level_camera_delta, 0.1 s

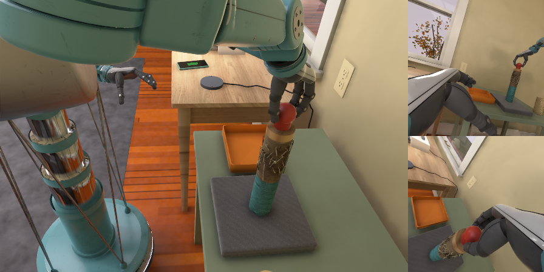R 176 329 472, 0 100 0, 81 0 58, 37, tips 15 20 124, 21 73 126, 4 72 125. L -203 518 828, 48 36 -80, -86 36 -36, 96, tips 15 12 123, 21 -106 124, 4 -106 125. Base. Camera 674, 3 64 76, 100 -4 0

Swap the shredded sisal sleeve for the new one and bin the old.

R500499500500501500485t501517496i500489498m500495498 L500500500 B500500500
